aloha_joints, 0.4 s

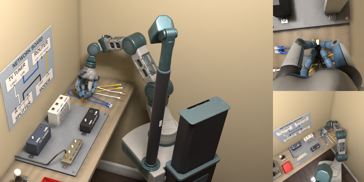R joints 22 -37 37 87 -46 56 64, 548 192 35, -24 36 -90, 94 -12 -30, 23, tips 0 -21 158, 21 0 158, 0 21 158, -21 0 158. Torso joints 552. Base. Camera -910 912 1312, 64 -47 -61, -55 -83 7
[0.391, -0.651, 0.654, 1.515, -0.810, 0.971, 1.121, 0.14, 0.000, -0.021, 0.158, 0.021, 0.000, 0.158, 0.000, 0.021, 0.158, -0.021, 0.000, 0.158, 0.552, 0.000, 0.000, 0.000]

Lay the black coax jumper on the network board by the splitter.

[0.396, -0.658, 0.655, 1.523, -0.796, 0.963, 1.109, 0.14, 0.000, -0.021, 0.157, 0.021, 0.000, 0.158, 0.000, 0.021, 0.158, -0.021, 0.000, 0.158, 0.552, 0.000, 0.000, 0.001]
